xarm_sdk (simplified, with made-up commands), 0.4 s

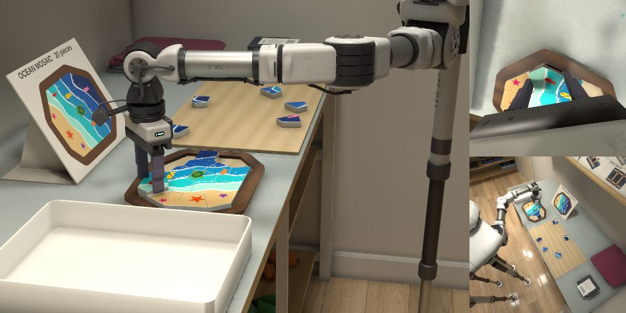R 856 168 46, 0 0 -100, 31 -95 0, 62. Base. Camera 939 1526 626, -16 -91 -37, -98 18 -2
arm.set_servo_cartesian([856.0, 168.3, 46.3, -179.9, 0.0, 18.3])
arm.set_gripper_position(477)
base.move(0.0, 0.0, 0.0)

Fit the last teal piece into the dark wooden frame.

arm.set_servo_cartesian([856.2, 168.2, 42.4, -179.9, 0.0, 18.2])
arm.set_gripper_position(593)
base.move(0.0, 0.1, 0.0)
